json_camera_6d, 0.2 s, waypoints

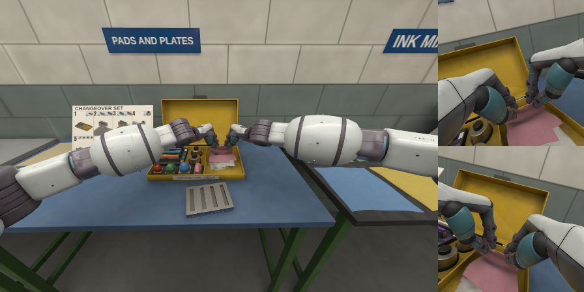R 48 -6 750, -37 60 71, -7 -78 63, 0, tips 20 49 154, 32 62 155, 6 63 153. L -22 -8 749, 37 60 71, -8 78 -62, 0, tips 21 -46 154, 32 -62 155, 6 -60 153. Base. Camera 1302, 0 -88 -48
{"right": {"position": [0.048, -0.006, 0.750], "rotation": [-0.928, -0.183, -0.324, -0.066, -0.776, 0.628], "gripper": 0.000, "thumb": [0.020, 0.049, 0.154], "index": [0.032, 0.062, 0.155], "middle": [0.006, 0.063, 0.153]}, "left": {"position": [-0.022, -0.008, 0.749], "rotation": [0.924, -0.176, -0.339, -0.079, 0.780, -0.621], "gripper": 0.000, "thumb": [0.021, -0.046, 0.154], "index": [0.032, -0.062, 0.155], "middle": [0.006, -0.060, 0.153]}, "base": [0.000, 0.000, 0.000]}

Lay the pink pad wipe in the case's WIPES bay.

{"right": {"position": [0.048, 0.011, 0.745], "rotation": [-0.928, -0.178, -0.327, -0.066, -0.786, 0.614], "gripper": 0.000, "thumb": [0.025, 0.079, 0.141], "index": [0.029, 0.043, 0.147], "middle": [0.007, 0.056, 0.150]}, "left": {"position": [-0.022, 0.008, 0.743], "rotation": [0.924, -0.170, -0.342, -0.079, 0.791, -0.607], "gripper": 0.000, "thumb": [0.025, -0.077, 0.141], "index": [0.029, -0.042, 0.146], "middle": [0.007, -0.054, 0.150]}, "base": [0.000, 0.000, 0.000]}
